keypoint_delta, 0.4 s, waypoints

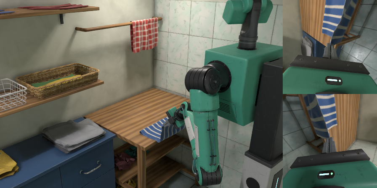R 337 762 1603, -52 70 49, -51 -71 48, 2. L 137 765 1393, -51 70 49, 52 71 -47, 2. Base. Camera 894, 0 38 92, 100 0 0

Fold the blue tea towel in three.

R461479535526525476527537475 L461479536527524476529536474 B501500501
